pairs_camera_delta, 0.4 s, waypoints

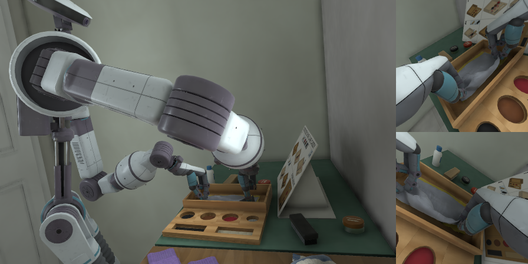R 199 257 1039, 10 98 16, 34 -19 92, 0, tips 20 47 153, 26 65 155, 9 56 79. L 20 271 1113, 31 95 -4, -70 20 -69, 0, tips 22 -50 152, 25 -69 153, 9 -56 78. Base. Camera 475, -13 -98 -15

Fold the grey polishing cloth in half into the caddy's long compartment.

R: position x=+1 y=-16 z=+6 rotation rx=+0.0 ry=+0.0 rz=+0.0 thumb thumb_x=+3 thumb_y=+12 thumb_z=-4 index index_x=+2 index_y=-15 index_z=-6 middle middle_x=+0 middle_y=+0 middle_z=+0 | L: position x=-1 y=-19 z=+3 rotation rx=+0.0 ry=+0.0 rz=+0.1 thumb thumb_x=+1 thumb_y=-7 thumb_z=-2 index index_x=+1 index_y=+5 index_z=-2 middle middle_x=+0 middle_y=+0 middle_z=+0 | base forward=+0 left=+0 turn_left=+0.1
